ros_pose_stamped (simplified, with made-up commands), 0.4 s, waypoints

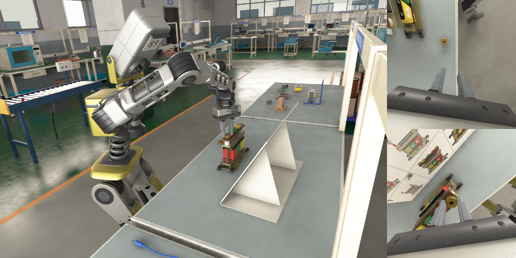R 430 41 171, 0 0 -100, -81 -58 0, 27. L 379 370 192, 0 0 -100, -82 57 0, 29. Base. Camera 468 -997 612, -16 91 -37, 99 15 -6
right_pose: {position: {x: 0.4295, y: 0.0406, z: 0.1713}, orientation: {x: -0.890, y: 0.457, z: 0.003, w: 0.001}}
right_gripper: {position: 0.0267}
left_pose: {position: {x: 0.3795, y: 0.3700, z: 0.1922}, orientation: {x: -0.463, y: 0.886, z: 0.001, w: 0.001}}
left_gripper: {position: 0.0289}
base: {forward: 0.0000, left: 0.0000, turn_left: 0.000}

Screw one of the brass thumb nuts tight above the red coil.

right_pose: {position: {x: 0.4295, y: 0.0406, z: 0.1723}, orientation: {x: -0.712, y: 0.703, z: 0.002, w: -0.002}}
right_gripper: {position: 0.0417}
left_pose: {position: {x: 0.3796, y: 0.3698, z: 0.1923}, orientation: {x: -0.463, y: 0.886, z: 0.001, w: 0.001}}
